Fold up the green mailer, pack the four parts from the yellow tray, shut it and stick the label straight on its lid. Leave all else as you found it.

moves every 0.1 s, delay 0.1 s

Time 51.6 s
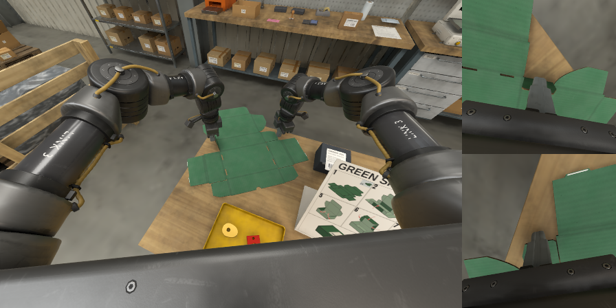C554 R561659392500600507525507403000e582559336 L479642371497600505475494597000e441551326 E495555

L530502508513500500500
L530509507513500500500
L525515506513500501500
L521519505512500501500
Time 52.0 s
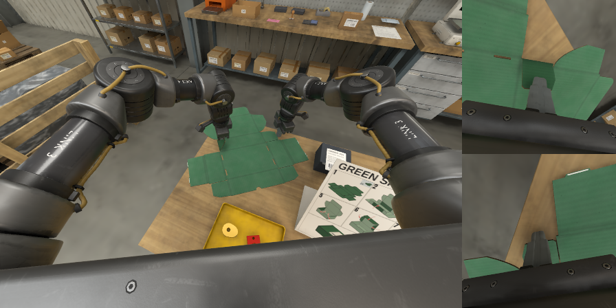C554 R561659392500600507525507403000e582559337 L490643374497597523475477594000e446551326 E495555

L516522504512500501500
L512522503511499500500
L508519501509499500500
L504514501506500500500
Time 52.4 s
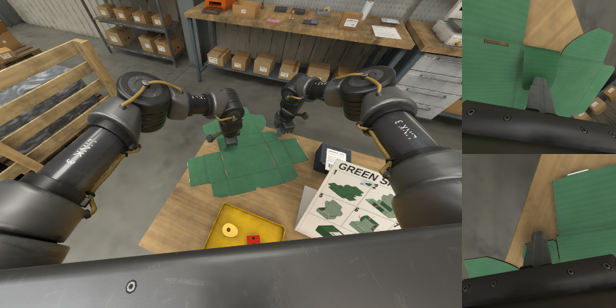C554 R561659392500600507525507403000e582559336 L497651375496592539475462589000e452557325 E495555

L502509501
L500506501501500500500
L499504500
L497501499499500500500
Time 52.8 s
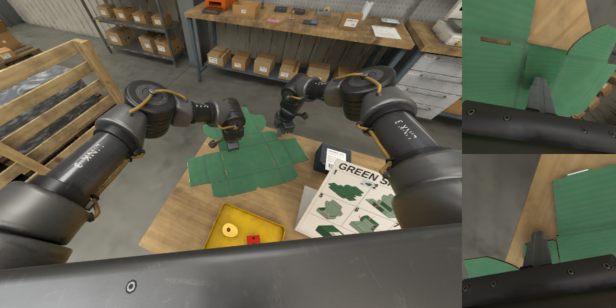C554 R562659392500600507525507403000e582559336 L498655376496590544475457587000e453561324 E495555

L485494496495500501500
L471487494491500502500e476481505
L462490493487500502500e473481505
L461499492484501502500
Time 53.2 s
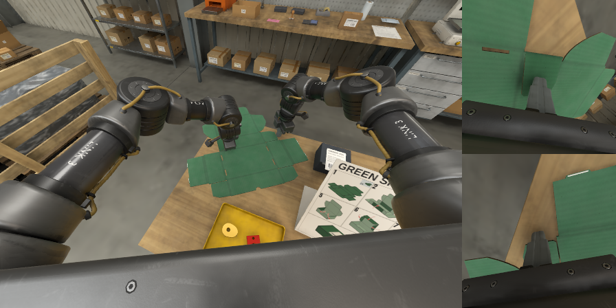C554 R561659392500600507525507403000e582559336 L493653374495592539476461589000e449558325 E495555

L471512493486500501500
L484517497491500501500
L496517499
L503511501
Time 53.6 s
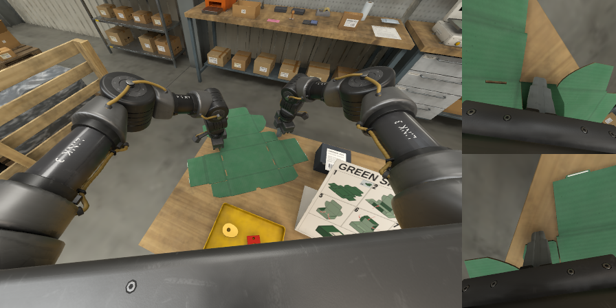C554 R562659392500600507525507403000e582559336 L481656372493597522476477594000e443558326 E495555

R499502500 L506505501
R497502499 L507502502
R495502499 L508501502
R494502499 L510501502
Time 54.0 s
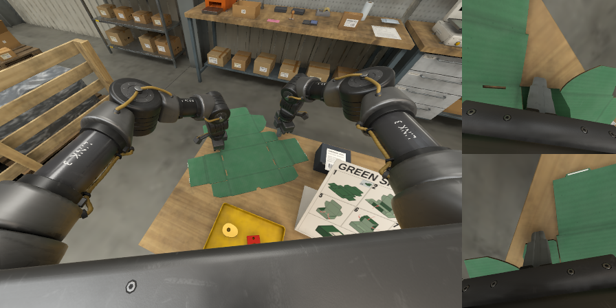C554 R562659392500600507524507403000e582559337 L482659372492597521477477595000e446560326 E495555

R492500499
R491498499
R490494499
R490489499
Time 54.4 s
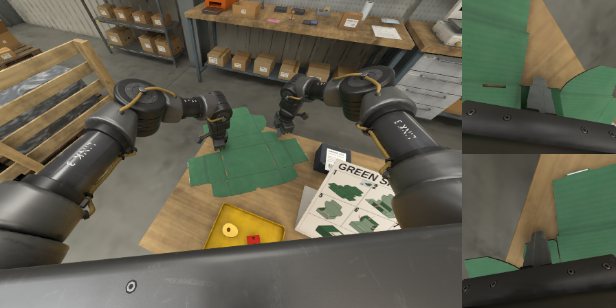C554 R562659392502600508524507403000e581559337 L482658372490597521476477595000e447561325 E495555

R488485498
R485482497
R486478497 L503502501
R487476497 L498501500
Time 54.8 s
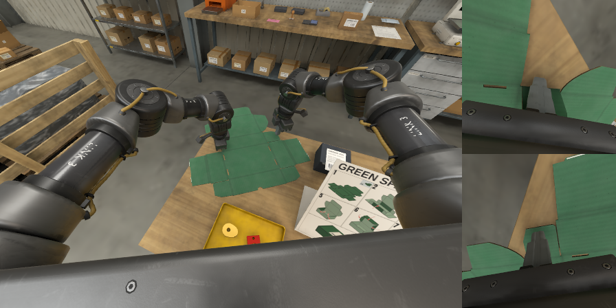C554 R558653391501600508525507403000e582555337 L484659372492597521477477595000e448561325 E495555

R483476496 L497501499
R480481495500500500500 L496501499
R481486496503500502500 L496501499
R484492496507500503500
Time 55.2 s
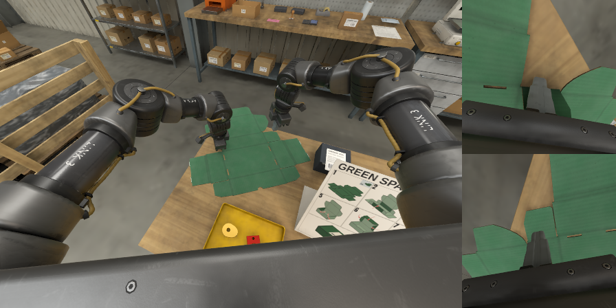C554 R552644389500600508525508403000e582549337 L484659372493597522477477595000e446561325 E495555

R482495495509500504500
R475498493510500505500e513497497
R470503492510500506500
R470508492509500505500
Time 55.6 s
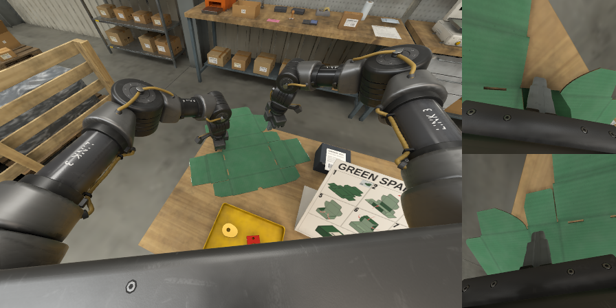C554 R544642387495598519524519405000e587548336 L483659372493597522477477595000e446561325 E495555

R475515493509500505500
R479519495509500505500 L498500499499500500500
R484522496509500505500 L493493496497500500500
R488521496509500505500 L488485491495500499500
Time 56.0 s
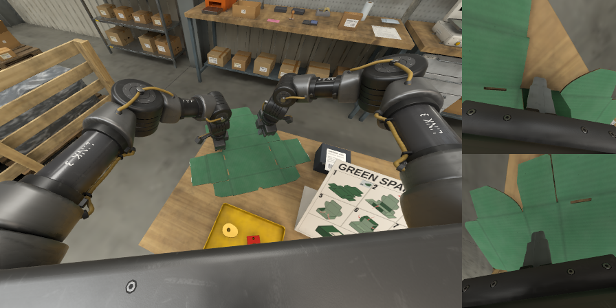C554 R534647385488594531522533408000e589553335 L483659372493597521477478595000e446561325 E495555

R492518497507501504500 L484479489495500498500
R495513498505501502500 L484478486494500498500
R498509499 L489484482495500499500
R499506500 L494490477496500499500
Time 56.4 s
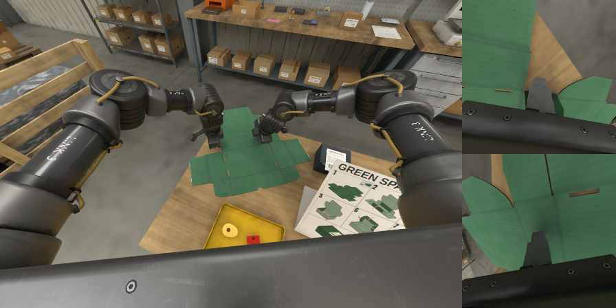C554 R530654384484590540519543412000e590560334 L478652368495599515476485596000e437555326 E495555

R500504500 L498495471497500499500
R501497500 L499495469497500499500e486494501
R507475501497499501500e508479500 L500497468497500499500
R516453504494499501500 L500497469497500500500
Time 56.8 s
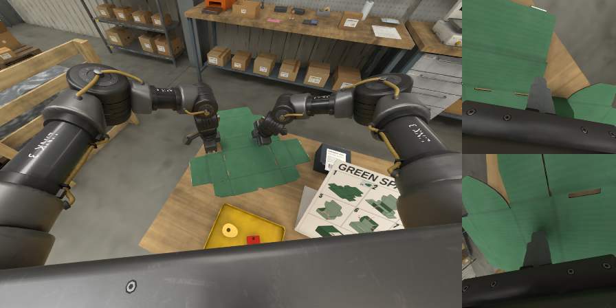C554 R530656383484590541519543412000e590561334 L477649357496599510476489596000e430552326 E495555

R530446508489499498500 L500497468497500500500
R542454509485499495500 L501497468497500499500
R551475504485499493500 L501498468
R555493493487499493500 L500498469498500499500
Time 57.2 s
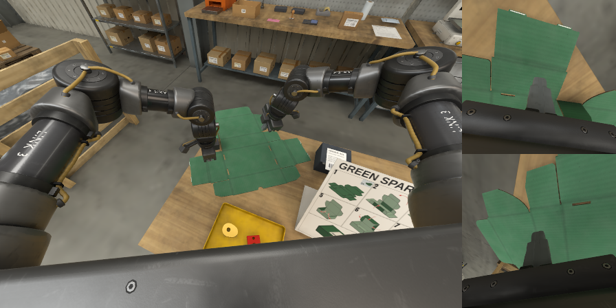C554 R540637386485595529521531407000e595546333 L477647345497600507476493597000e426551326 E495555

R550507471489500494500e526494489 L500498468497500499500e494499499
R540511452492500496500e534496485 L501498468e495498500
R533512440493500496500 L501498468498500500500e499499500
R528511442493500497500 L500499471498500500500e500496500
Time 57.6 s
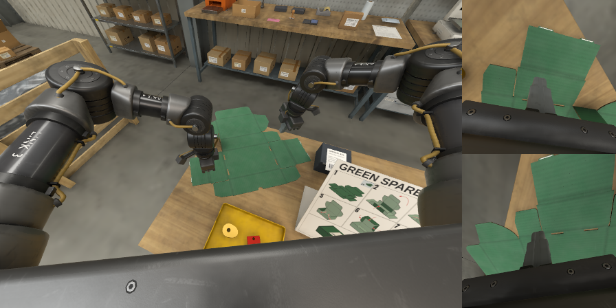C554 R559638376493599514524515404000e605543329 L477646332499600504476496597000e423551325 E495555

R518507462 L499500482e501497500
R507504484498500499500 Le500498500
L500501499499500499500
hold
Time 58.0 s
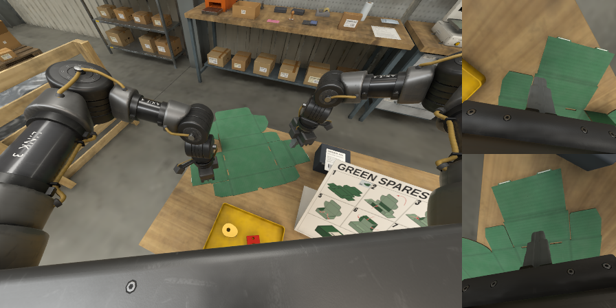C554 R567641361495600508524509403000e614544324 L477647324499600503476497597000e423551326 E495555

hold
hold
L500500500
R501500500 L500501500
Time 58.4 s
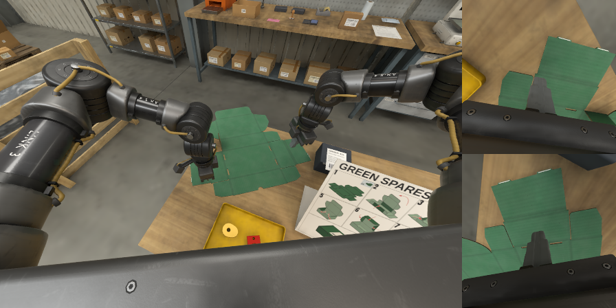C554 R567640361496600508524509403000e614543324 L477646324499600502476498597000e423550326 E495555

L500501500
hold
hold
R512505476497500498500 L500504491499500501500
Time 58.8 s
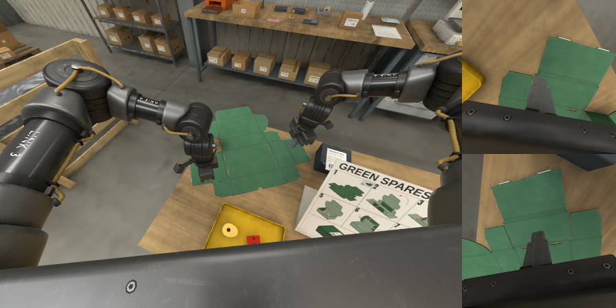C554 R567641361496600508524509403000e614543324 L477646324499600502476498597000e423550326 E495555

R523511454495500497500 L499509483
R527523448494500496500 L500512478498500501500
R523530457496500496500 L500511479
R514523475497500497500 L500507487
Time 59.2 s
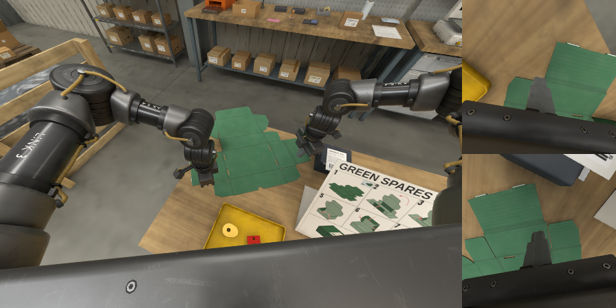C554 R574645347499600503524503403000e621545320 L477649319498600501476499597000e424553326 E495555

L499504495
hold
hold
hold
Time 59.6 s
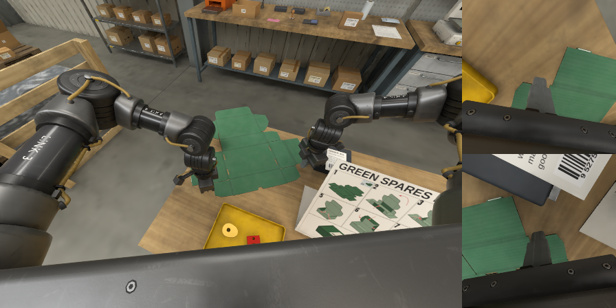C554 R578651341502600500525500403000e623549318 L477651315498600500476500597000e425555325 E495555

R502513498e498505501 L503512500e500500501
R503524497500501500500 L504523501500501500500e507516499
R502524497 L504523501
R499514499 L504514501
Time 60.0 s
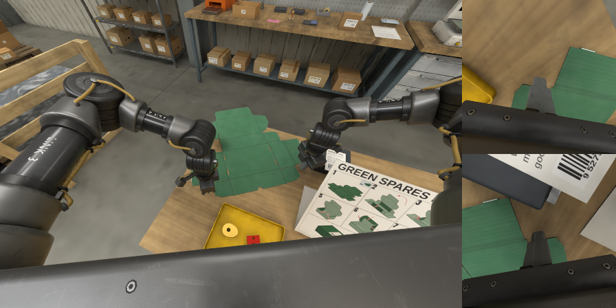C554 R578656341502600500524500403000e622552319 L477656316498600500476500597000e426558326 E495555

R495504499 L504505501500500500500
R493502498 L505502500
R492502498 L506502501
R492502499 L507502502
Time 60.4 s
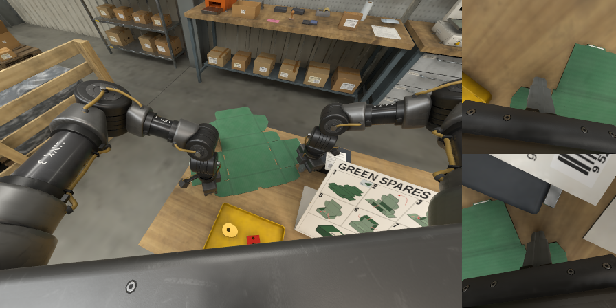C554 R578659340502600501524500403000e621554320 L479659316498600500477500597000e428561326 E495555

R492502499 L507502502
R491502499 L506501502
L508500503
L509497503
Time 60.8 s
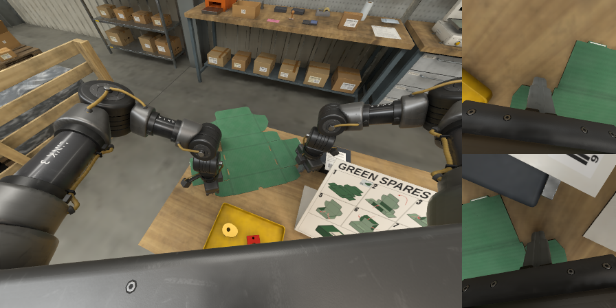C554 R577659340503600501523500403000e620554320 L480659317497600499477500597000e429561326 E495555

R491503499 L509493503
L510488502
L512484502
L515481503
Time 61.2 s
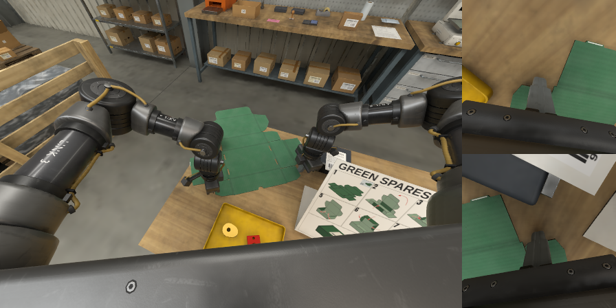C554 R577659340504600501523500403000e620554321 L480657317495600499477500597000e431560326 E495555

R492503499 L519477505e508481502
R493503499e500500500 L523476505e512474501
R495503500 L526478506e519472500
R498503500 L523482506e518477500
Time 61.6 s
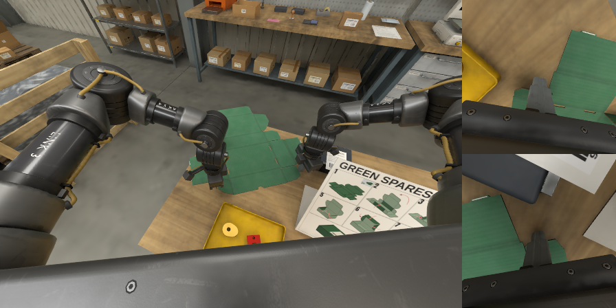C554 R577658340504600501524500403000e620553321 L485647318497600499477500597000e434551327 E495555

R500502500 L519488505500500498500
L516492505500500497500
L520496506501500497500
L526498507
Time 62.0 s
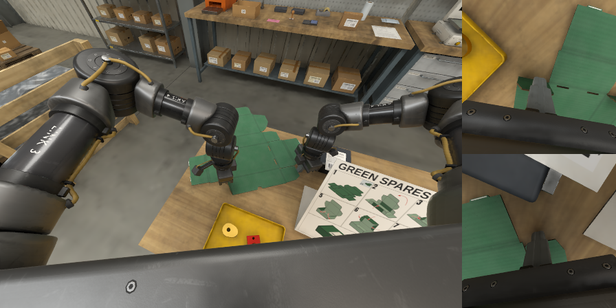C554 R576659340502600500524500403000e620554320 L493643319499600499477500597000e440546327 E495555

L530504507501500498500
L529509507501500497500
L525516506501500497500
L521520505500500497500
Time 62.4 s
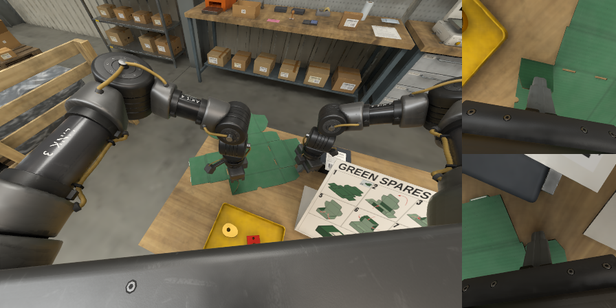C554 R576659340502600500524500403000e620554320 L504644322502600501477500597000e447548326 E495555

L516523504
L512523503501500498500
L507519502
L504513501501500498500
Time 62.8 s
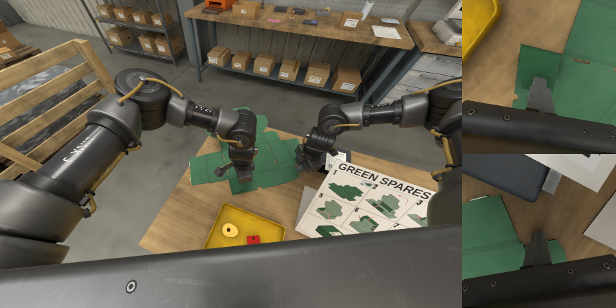C554 R576659340502600500524500403000e620554320 L511652324505600501477500597000e453556325 E495555

L502509501
L501507501
hold
L498502500
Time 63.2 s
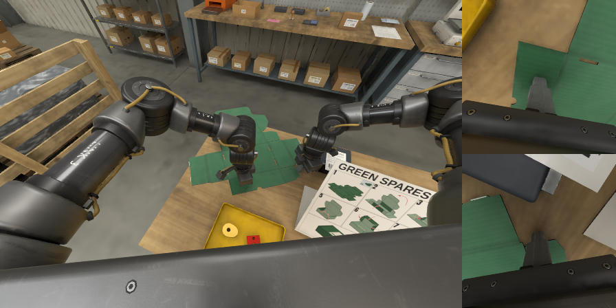C554 R576659340502600500524500403000e621554320 L512656324507600502477500597000e454559324 E495555

L486494497499500502500
L471487493499500504500
L462489492499500505500
L461499491498500505500
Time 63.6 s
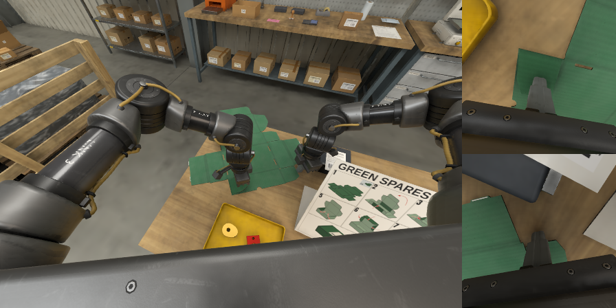C554 R576659340501600500524500403000e620554320 L507654323505600501477500597000e450557325 E495555

L471510493498500505500
L483517496
L496516499500500502500
L503511501
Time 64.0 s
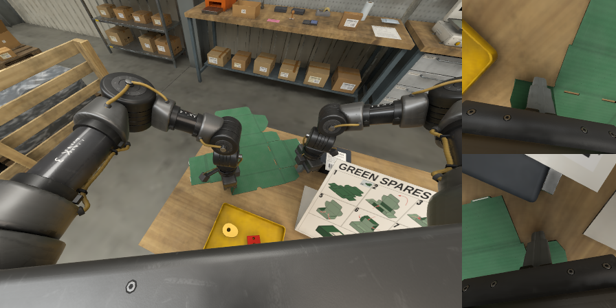C554 R576659340502600500524500403000e621554320 L496656320499600499477500597000e443558326 E495555

R499502500 L507506502
R497502500 L507502502
R496502499 L508502502
R494502499 L509502502
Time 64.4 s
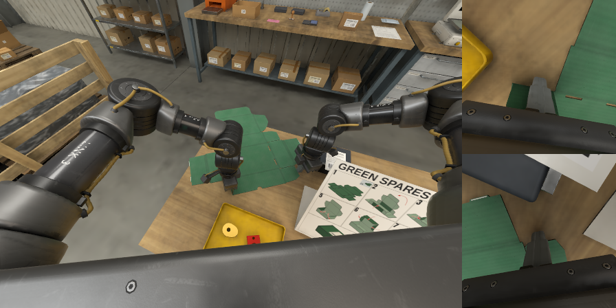C554 R576659340502600501524500403000e620554321 L496659321497600500477500597000e445560326 E495555

R493500499 L509502502
R492498499 L509502502
R491494499
R491489499
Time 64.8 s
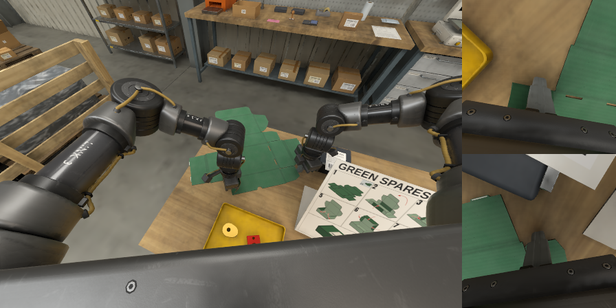C554 R576659340504600501523500403000e619554321 L497659321496600499477500597000e447560325 E495555

R489484498
R486481498
R482478497 L507502501
R478478496 L506502501
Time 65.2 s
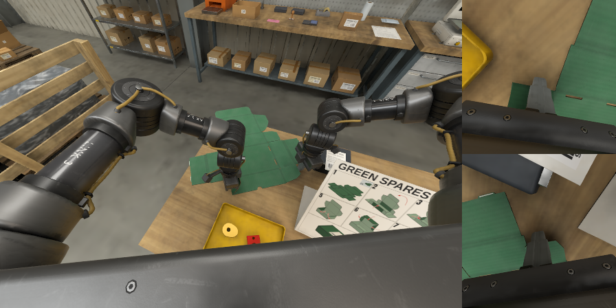C554 R575653339504600501523500403000e620550321 L497659321495600499477500597000e447560325 E495555

R475479495 L505502501
R477482495 L502502501
R482487496500500502500 L500502500
R485492496499500502500
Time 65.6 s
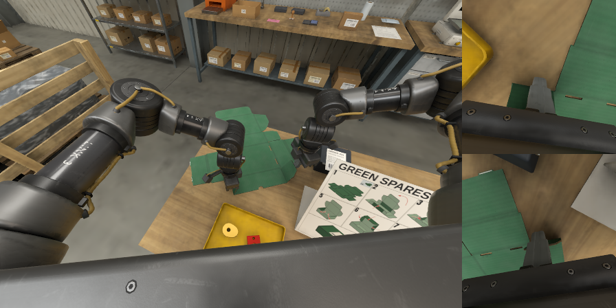C554 R567644337502600501524500403000e616546323 L498659321498600499477500597000e446560325 E495555

R480496495499500503500e490496506
R473498494
R470504493499500502500
R470509494499500503500
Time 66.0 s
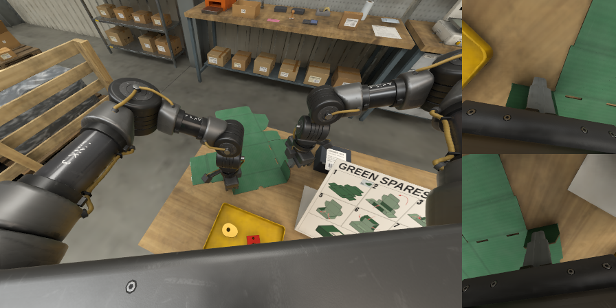C554 R558642335499600500523500403000e611544326 L497658321498600500477500597000e445560325 E495555

R475516494
R479520495500500503500 L499499500
R483523496 L492488498
R488523497499500502500 L485474497e487472503
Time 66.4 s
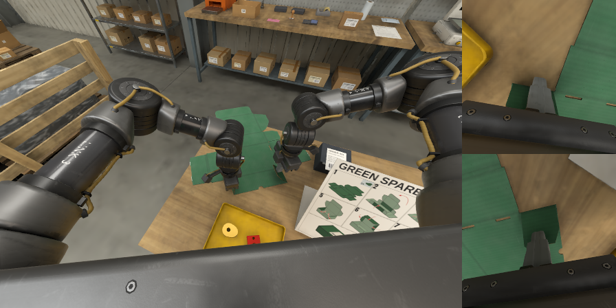C554 R548647333496600499524500403000e604549330 L497658321498600500477500597000e445560325 E495555

R492519498499500502500 L484464497e487463504
R495513498 L488462498
R499510498 L496463499
R500505500 L501461506
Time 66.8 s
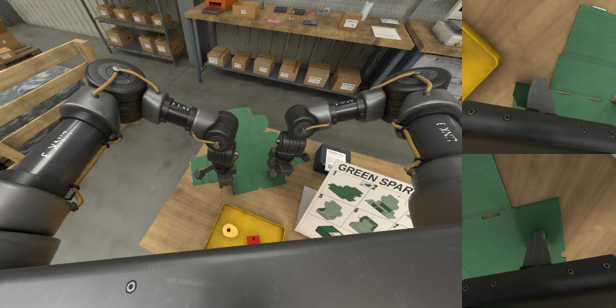C554 R545656332494600498523499403000e602556331 L492647319498600500477500597000e441549326 E495555

R500504501 L499472516501500501500
R502499501 L495483528503500501500
R508478503500500501500 L491492537504500501500
R517454506e523463490 L489496541505500501500e495491499
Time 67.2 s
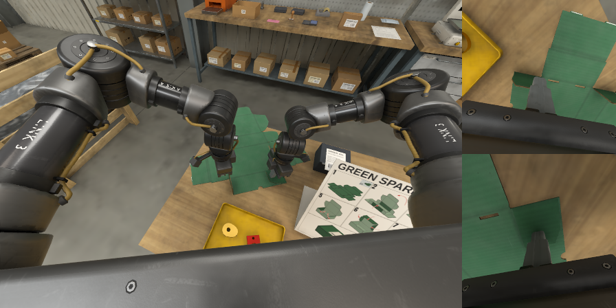C554 R544656332493600498524500403000e602557331 L491635325498600502477498597000e438540327 E495555

R527445513500500500500e528455486 L489498541506500501500
R533452521500500498500 L490499540506500501500
R524471540500500497500 L489499540506500501500
R511489554500500497500 L489501538505500501500
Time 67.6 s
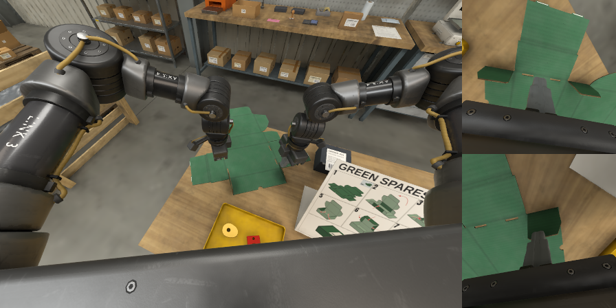C554 R554638337493600499524500403000e612542326 L487634342496600509477491597000e436537326 E495555

R502499543 L492501527503500501500
L496501512
hold
R501499497 L501498497
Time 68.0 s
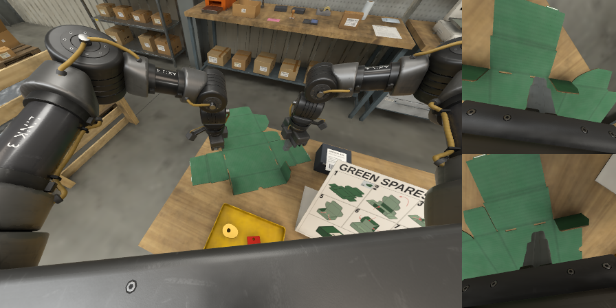C555 R557635351496600498524499403000e609540326 L484634352495599513477487596000e437538325 E495555

hold
hold
R499501502
R499501502 L499502502
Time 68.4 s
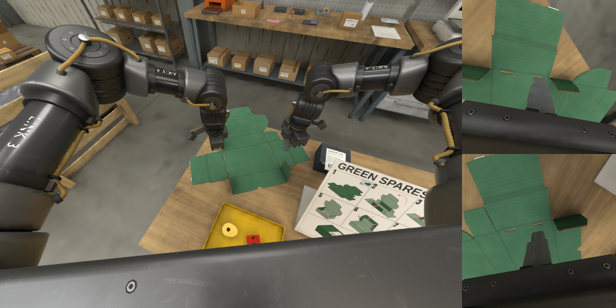C554 R556635352496600499524500403000e608540327 L484634352495599513477486596000e436538326 E495555

R499501501 L499501501
hold
hold
R500500505 L499500503501500500500
